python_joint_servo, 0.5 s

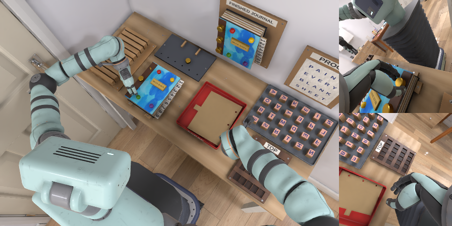R joints 134 74 -126 132 -88 59 -15, 394 -160 162, 29 64 -71, -28 -65 -71, 20, tips 13 23 104, 20 56 105, 5 56 105. L joints 47 68 -38 95 149 -109 -52, 423 283 63, 0 -1 -100, 48 88 -1, 25, tips 15 -20 104, 20 -58 105, 5 -58 105. Torso joints 242. Base. Camera 163 -223 1029, 24 29 -92, 54 -83 -12
right.servo_j([2.334, 1.287, -2.198, 2.306, -1.528, 1.029, -0.254])
right.gripper.move(0.020)
right.move_thumb(0.013, 0.023, 0.104)
right.move_index(0.020, 0.056, 0.105)
right.move_middle(0.005, 0.056, 0.105)
left.servo_j([0.819, 1.193, -0.672, 1.661, 2.593, -1.894, -0.913])
left.gripper.move(0.025)
left.move_thumb(0.015, -0.020, 0.104)
left.move_index(0.020, -0.058, 0.105)
left.move_middle(0.005, -0.058, 0.105)
torso.move(0.242)
base.move(0.000, 0.000, 0.000)

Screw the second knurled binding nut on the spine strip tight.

right.servo_j([2.332, 1.287, -2.198, 2.304, -1.527, 1.029, -0.257])
left.servo_j([0.505, 1.448, -0.524, 2.041, 1.955, -1.025, -0.190])
left.move_index(0.020, -0.057, 0.105)
base.move(0.000, 0.000, 0.001)
